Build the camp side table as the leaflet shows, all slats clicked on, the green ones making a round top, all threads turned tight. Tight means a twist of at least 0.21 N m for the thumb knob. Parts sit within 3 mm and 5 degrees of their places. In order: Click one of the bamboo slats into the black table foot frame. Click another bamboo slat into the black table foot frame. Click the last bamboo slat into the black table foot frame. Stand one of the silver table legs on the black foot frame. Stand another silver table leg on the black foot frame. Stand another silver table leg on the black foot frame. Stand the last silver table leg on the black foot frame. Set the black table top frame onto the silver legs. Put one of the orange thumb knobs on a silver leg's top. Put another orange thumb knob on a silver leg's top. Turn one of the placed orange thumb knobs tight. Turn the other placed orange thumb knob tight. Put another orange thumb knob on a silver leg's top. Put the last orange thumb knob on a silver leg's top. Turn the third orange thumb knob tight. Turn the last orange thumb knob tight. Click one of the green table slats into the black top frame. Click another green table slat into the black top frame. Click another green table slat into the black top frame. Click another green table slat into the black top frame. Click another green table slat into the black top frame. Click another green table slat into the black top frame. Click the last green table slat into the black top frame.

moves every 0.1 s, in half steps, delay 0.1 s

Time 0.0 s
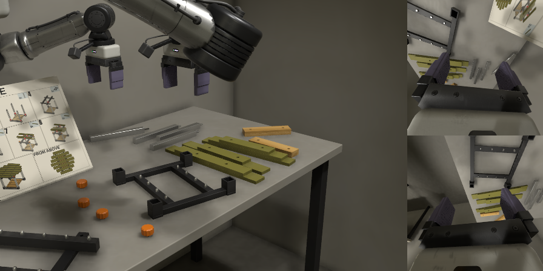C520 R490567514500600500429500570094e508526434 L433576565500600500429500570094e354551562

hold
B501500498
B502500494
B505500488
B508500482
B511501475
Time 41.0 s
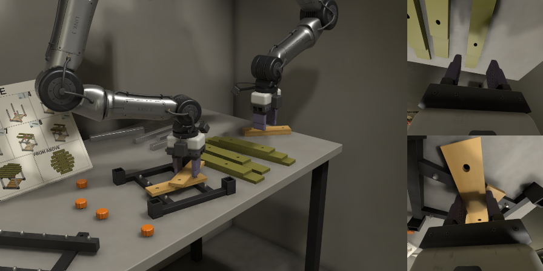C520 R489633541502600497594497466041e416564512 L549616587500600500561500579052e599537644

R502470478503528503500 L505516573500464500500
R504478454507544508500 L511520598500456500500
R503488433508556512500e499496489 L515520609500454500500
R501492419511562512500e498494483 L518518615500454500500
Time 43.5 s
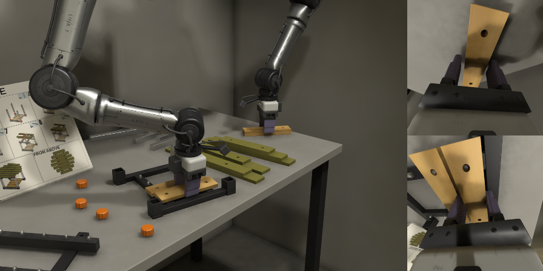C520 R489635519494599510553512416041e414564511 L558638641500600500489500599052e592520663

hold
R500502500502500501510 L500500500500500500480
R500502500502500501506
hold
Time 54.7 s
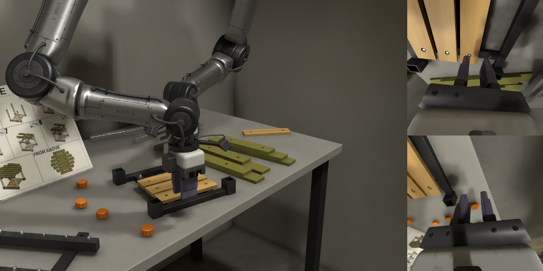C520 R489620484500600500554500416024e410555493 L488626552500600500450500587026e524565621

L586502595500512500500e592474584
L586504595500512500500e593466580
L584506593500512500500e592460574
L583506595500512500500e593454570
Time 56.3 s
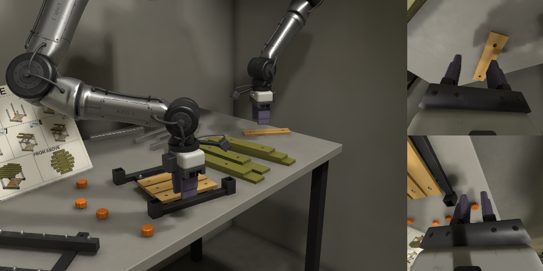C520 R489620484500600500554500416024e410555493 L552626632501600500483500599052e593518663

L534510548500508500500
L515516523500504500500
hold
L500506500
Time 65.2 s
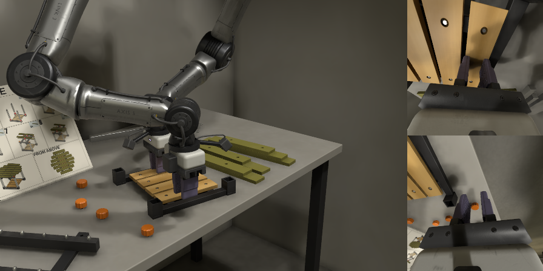C520 R490620484501600500554500416024e410555494 L469635551500600500446500584024e511562615

hold
R496488502500498500506 L500510500
R490478510 L502488501500502500500
R472466534499496502500 L515454510500514500500e521500525
R455460562496496505500 L532426524500528500500e540500543
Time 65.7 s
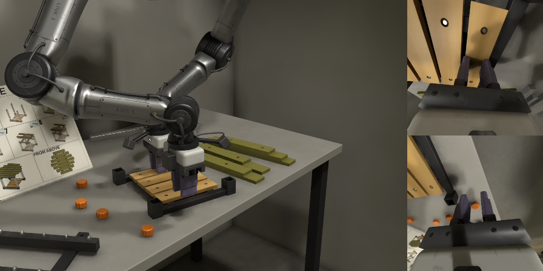C520 R489618485501600500554499416025e409555493 L469634550500600500447500585024e511562616

R444464589497494507500 L563430543500538500500e569504555
R440474600495494509500 L587446555500546500500e592504561
R442482610494494511500 L606464560500548500500e613502560
R447488614493494512500 L612472562500546500500e621496557
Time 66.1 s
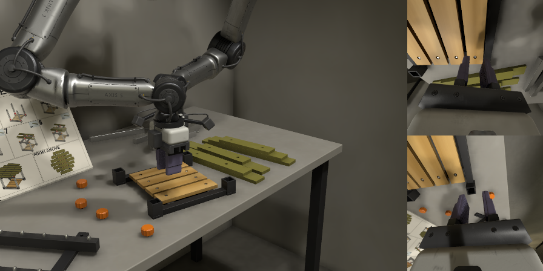C520 R480612498497600497557500418030e399552498 L478622556500600500464500593024e523563627

R450492616493496512500 L616478560501542498500e626488550
R456494616492496509500e477512576 L617478556501540498500e629480544
R462496618492494509500e476516616 L618480551500540500500e634470538
R467498620494494511500e476514650 L618478551500540500500e636462535
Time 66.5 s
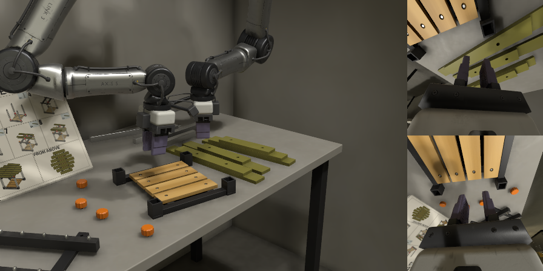C520 R468609524489599491560499420030e393553511 L503616570500600500499500600024e549560637

R472500624494496511500e481504670 L619476550500540500500e635450529
R476502622491496511500e488490675 L617476546501538498500e633440523
R483502623491494511500e498476675 L606476537501536498500
R489502622491494511500e508470653 L590478532500532500500
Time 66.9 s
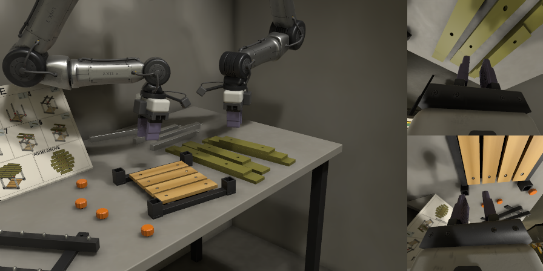C520 R462608545484598487563500422030e389554543 L524611579499600500523501597024e576551644

R496504623492496509500e519468633 L561484520500522500500
R502506622492496509500 L534492509500510500500
R507508622492494509500 L512498502
R513510621491494508500
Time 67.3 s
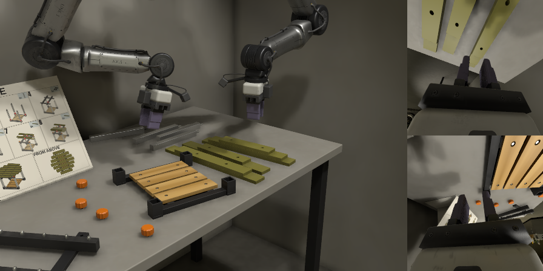C520 R461609574477595480566500425030e392548571 L541607585500600500542500591024e592541645

R524514620491494508500e557494566
R530516619494496508500e568498562
R536524614494496508500e578500560
R540534607495496506500e584500555
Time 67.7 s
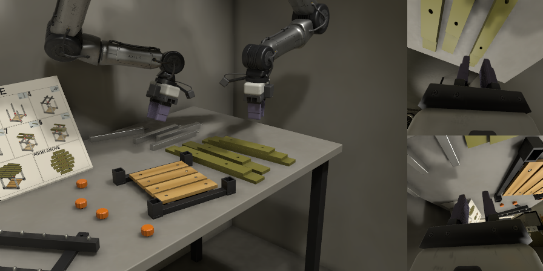C520 R464612595472592473569500427030e403546585 L541607585500600500542500591024e592540645

R538548587497496503500
R533556565
R518552535
R507536513503500500500
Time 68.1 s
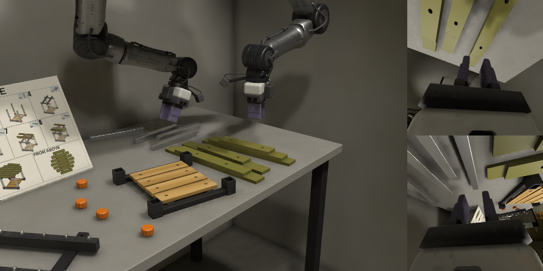C520 R472621617470590469571499429030e420547595 L541607585500600500542500591024e592541645

R500520500
hold
R500502500
hold
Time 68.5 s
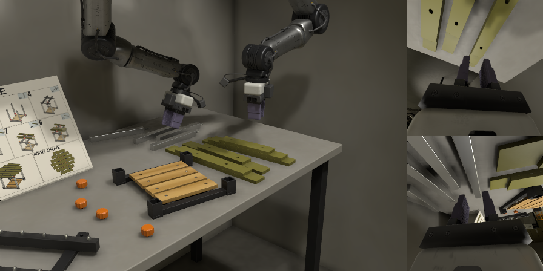C520 R473626619470591470571500429030e424548595 L541607585500600500542500591024e592541645

hold
hold
R500516500
R500532500
R501550498
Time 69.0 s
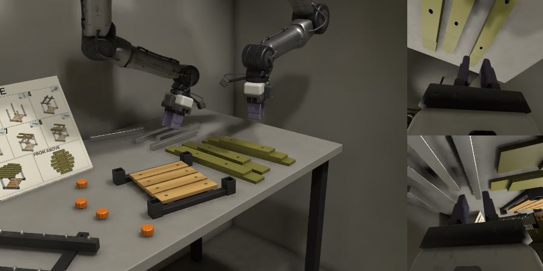C520 R473628619470591470571500429030e424548595 L541607585500600500542500591024e592540645

R503556500
R503546500e531520484
R503528500e519518482
R500512500e509510489
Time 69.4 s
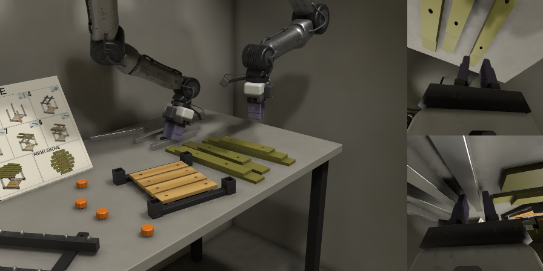C520 R473637619470591470571500429030e431551593 L541607585500600500542500591024e592541645

hold
R499500502
R500500500500500500480
hold
hold
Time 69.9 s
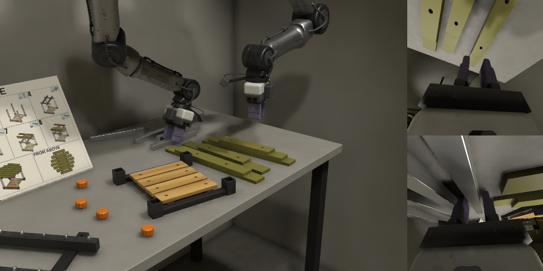C520 R473638619470591470571500429030e432553591 L541607585500600500542500591024e592541645

R500500500
hold
hold
hold
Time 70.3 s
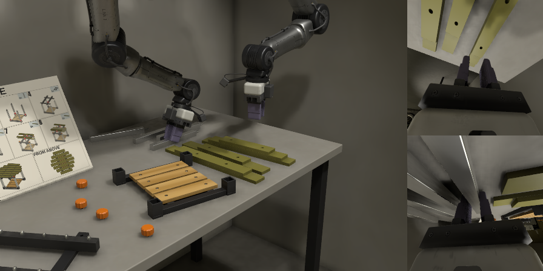C520 R473638619470591470571500429019e432553591 L541607585500600500542500591024e592541645

hold
R500486500 L498492506500504500506
R500466497501496498500 L495484516500512500500
R497442485507482495500 L480478543500530497500
R494428467513468490500 L468480569497550495500
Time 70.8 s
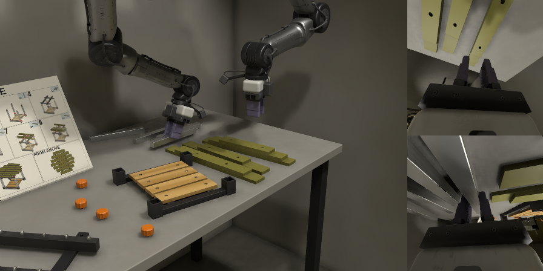C520 R473634618471591471572500431019e430552592 L540605587500600500547500588029e593540646

R488434442525458482500e388506438 L453488588493562492500
R483448425537454476500e382512405 L445500594490566490500
R480464410546452475500e387516378 L436508592488568490500
R476470409550452476500e402512367 L427512588486568492500
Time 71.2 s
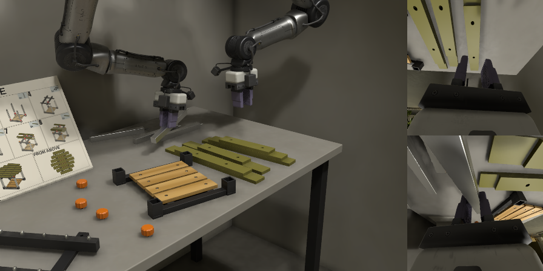C520 R471621606491598485589501455019e408552580 L531603605505600494580500560030e593534652

R473476406552454480500e417508354 L421516585483568492500
R470476407554454484500e436502346 L418518580481566495500
R466478406554454490500e454498340 L414520572481566498500
R463476406556456494500 L409522568483568499500
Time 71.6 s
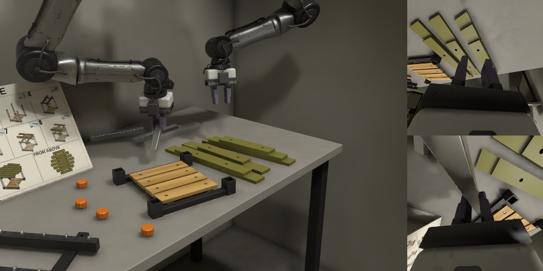C520 R465616588502598521599500487019e391554552 L514607621503598479599500516030e586533657

R458474405557456500500 L403526560483568502500
R454472404557456505500 L398528557482568503500e452534492
R453472406557456510500 L400534548482568506500e453542482
R450470406556458514500 L402540539484568507500e452544477
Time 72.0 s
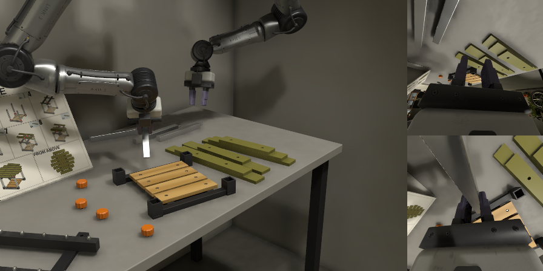C520 R456611569490582556598500518019e387551521 L494612634489594468595500468030e576539658

R446468408556458520500 L415552529489564507500e457546470
R446468408555458521500 L434558521493556505500e464544466
R453476418545464521500 L465552508497534503500
R461486433533474516500 L487538503502514501500
